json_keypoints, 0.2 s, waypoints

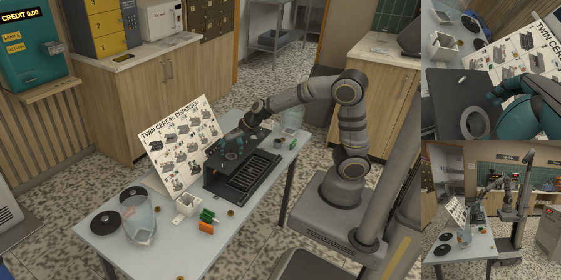R 472 91 167, 0 2 -100, 82 58 1, 61, tips 12 2 105, 20 75 106, 5 76 106. Base. Camera -21 898 887, 49 -66 -57, -81 -59 -1
{"arm": {"points": [471.3, 89.3, 287.2, 438.8, 68.2, 166.7, 504.7, 114.6, 167.8], "thumb": [12.3, 2.4, 104.6], "index": [20.0, 75.2, 105.6], "middle": [5.1, 76.0, 105.6]}, "base": [0.0, 0.0, 0.000]}

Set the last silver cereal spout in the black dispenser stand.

{"arm": {"points": [471.0, 89.9, 308.0, 438.3, 68.7, 187.5, 504.4, 115.2, 188.5], "thumb": [12.4, 1.7, 104.5], "index": [20.0, 75.4, 105.6], "middle": [5.0, 76.2, 105.6]}, "base": [0.0, -0.2, 0.000]}
